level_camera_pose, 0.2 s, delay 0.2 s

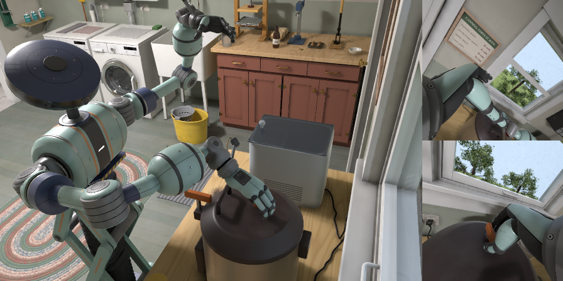R 105 720 729, 33 94 -2, 62 -24 -75, 39, tips 17 20 125, 20 74 125, 4 73 125, -12 74 122. L -11 360 1170, -1 22 -97, -100 3 1, 96, tips 15 12 123, 21 -106 124, 4 -106 125, -13 -107 122. Camera 1061, -3 55 83, 100 6 0
R526680432533594498562476425039t500500500i500500500m500500500r500500500 L497590542499522403400503501096t500500500i500500500m500500500r500500500

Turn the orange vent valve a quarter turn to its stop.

R526680433533594498594467492038t498500500i502498500 L497590542499522402400503501096
